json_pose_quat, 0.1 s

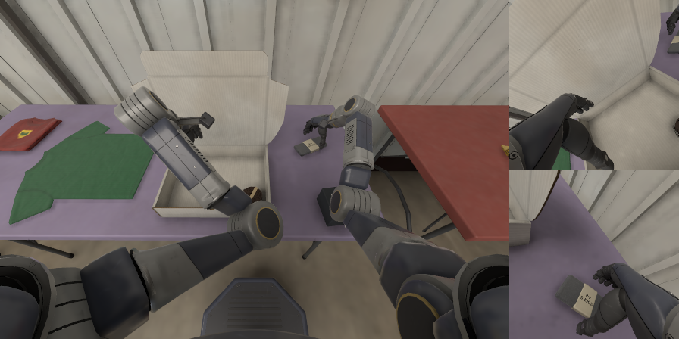R 689 -253 74, 0 0 -100, 89 46 0, 86, tips 15 -3 124, 21 97 126, 4 97 125, -12 98 122, -27 95 107. L 503 182 206, 0 0 -100, -100 0 0, 96, tips 15 12 123, 21 -106 124, 4 -106 125, -13 -107 122, -28 -104 102. Base. Camera 109 -1 611, 61 0 -79, 0 -100 0
{"right": {"position": [0.689, -0.253, 0.074], "rotation": [0.001, 0.520, 0.854, -0.001], "gripper": 0.086, "thumb": [0.015, -0.003, 0.124], "index": [0.021, 0.097, 0.126], "middle": [0.004, 0.097, 0.125], "ring": [-0.012, 0.098, 0.122], "little": [-0.027, 0.095, 0.107]}, "left": {"position": [0.503, 0.182, 0.206], "rotation": [0.000, 0.707, -0.707, -0.001], "gripper": 0.096, "thumb": [0.015, 0.012, 0.123], "index": [0.021, -0.106, 0.124], "middle": [0.004, -0.106, 0.125], "ring": [-0.013, -0.107, 0.122], "little": [-0.028, -0.104, 0.102]}, "base": [0.000, 0.000, 0.000]}

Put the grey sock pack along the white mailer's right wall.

{"right": {"position": [0.699, -0.254, 0.057], "rotation": [0.002, 0.517, 0.856, 0.001], "thumb": [0.015, -0.003, 0.125], "index": [0.021, 0.098, 0.126], "middle": [0.004, 0.098, 0.125], "little": [-0.027, 0.098, 0.105]}, "left": {"position": [0.503, 0.182, 0.207]}}
